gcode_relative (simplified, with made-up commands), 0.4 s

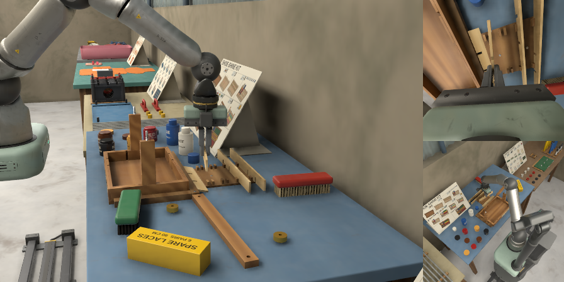R 570 -232 82, -2 0 -100, 98 -19 -2, 4. Base. Camera 289 -1325 441, 25 93 -28, 96 -26 0

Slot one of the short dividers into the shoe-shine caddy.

G91 G1 X-34.2 Y14.1 Z3.8 A0.5 B1.6 C-16.4 S0.3
